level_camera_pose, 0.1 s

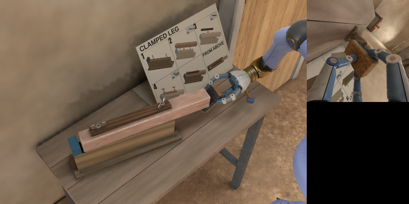R 221 1046 920, -86 24 -46, -12 -95 -28, 41, tips 0 -13 145, 33 16 145, -32 16 146. Base. Camera 1153, -1 76 65, 100 1 0
R555762480414524454488405472041t500500500i500500500m500500500 B500500500

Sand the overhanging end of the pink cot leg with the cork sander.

R554759483421538452490415449026t500504498i460493482m540493480
